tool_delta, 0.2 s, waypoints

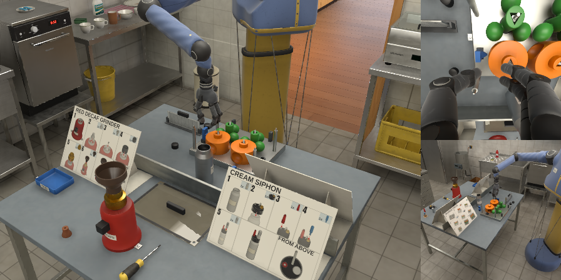R -21 1014 1755, 3 100 -1, 79 -3 -61, 39, tips 0 -32 176, 15 30 178, -15 30 178. Base. Camera 1192, 0 54 84, 100 1 0

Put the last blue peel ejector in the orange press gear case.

R469557502501500501501t500500500i500500500m500500500 B500500500
